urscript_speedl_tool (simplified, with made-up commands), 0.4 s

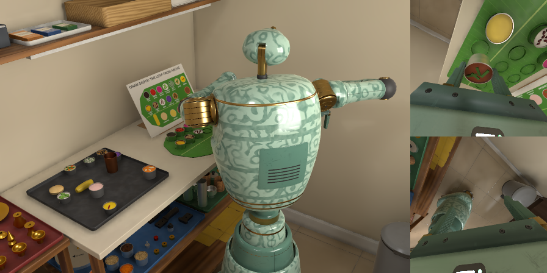R 503 902 1734, 0 100 0, 97 0 25, 110. L 103 884 1868, 6 98 19, -95 0 31, 56. Base. Camera 994, -1 47 88, 100 3 0

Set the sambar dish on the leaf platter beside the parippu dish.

right: speedl(in_tool([0.000, 0.000, 0.000, 0.00, 0.00, 0.00]), a=5)
right: rq_move(0)
left: speedl(in_tool([0.005, -0.002, 0.033, 0.00, 0.00, 0.00]), a=5)
left: rq_move(148)
set_base([0.000, 0.000, 0.000])
